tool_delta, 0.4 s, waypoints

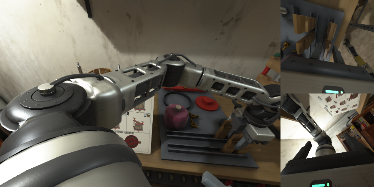R 75 250 34, -73 -11 68, -41 86 -30, 110. L 357 412 239, 0 100 0, -10 0 -100, 36. Base. Head 57 38. Camera 524, 0 61 79, 100 0 0

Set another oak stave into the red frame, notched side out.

R500500500 L500499506500500500500 B500500500 E500500
